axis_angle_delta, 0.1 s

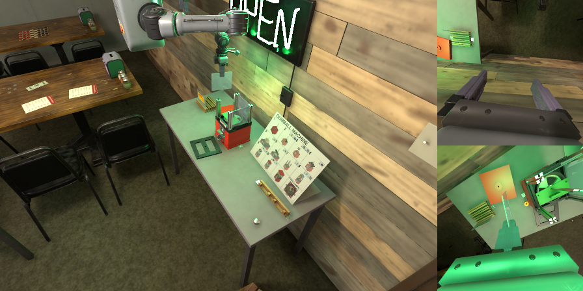R 401 -131 1097, 1 1 -100, -20 -98 -1, 2. L 395 506 1294, 0 0 -100, 0 100 0, 94. Base. Camera -184 -1399 1854, 29 66 -70, 91 -41 0

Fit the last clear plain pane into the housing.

right position: -0.3 -5.1 2.6; rotation: -0.06 0.03 1.00 8.0; gripper: 0.0
left position: 0.0 0.0 0.0; rotation: 0.82 0.56 -0.10 0.1
base: 0.0 0.0 0.0
